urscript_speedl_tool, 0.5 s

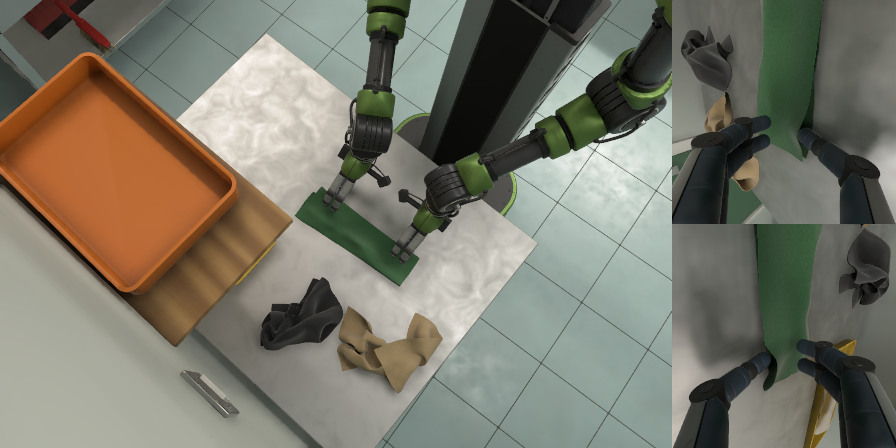R -7 1288 441, -44 74 -51, -35 -66 -66, 28, tips 0 -24 146, 12 22 147, -12 22 146. L 147 1289 319, -44 74 -50, 49 67 56, 30, tips 0 24 146, 12 -22 146, -12 -22 146. Base. Camera 2141, 0 96 28, 100 0 0

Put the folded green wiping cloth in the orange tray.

speedl(in_tool([0.003, 0.000, -0.010, 0.00, 0.00, 0.00]), a=5) # right
rq_move(193) # right
set_thumb([0.000, 0.000, 0.000]) # right
set_index([0.000, -0.003, -0.001]) # right
set_middle([0.000, -0.002, 0.000]) # right
speedl(in_tool([-0.001, 0.000, -0.011, 0.00, 0.00, 0.00]), a=5) # left
rq_move(192) # left
set_thumb([0.000, -0.002, -0.001]) # left
set_index([0.000, 0.003, 0.000]) # left
set_middle([0.000, 0.002, 0.000]) # left
set_base([0.000, 0.000, 0.000])
